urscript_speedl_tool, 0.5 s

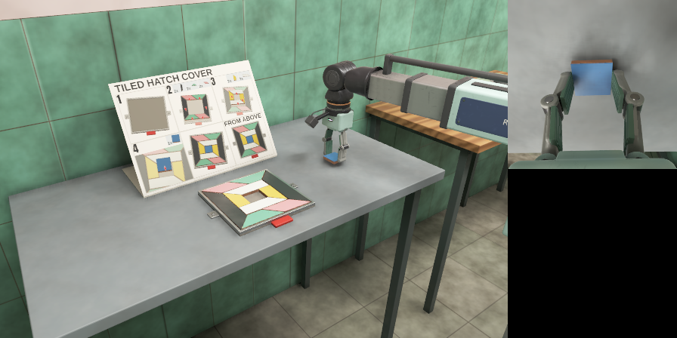R 221 514 1058, 0 100 0, -55 0 83, 45. Base. Camera 1384, -1 47 88, 100 3 0

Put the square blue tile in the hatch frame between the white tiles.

speedl(in_tool([0.204, -0.024, -0.041, 0.00, 0.00, 0.02]), a=5)
rq_move(145)
set_base([0.000, 0.000, 0.000])
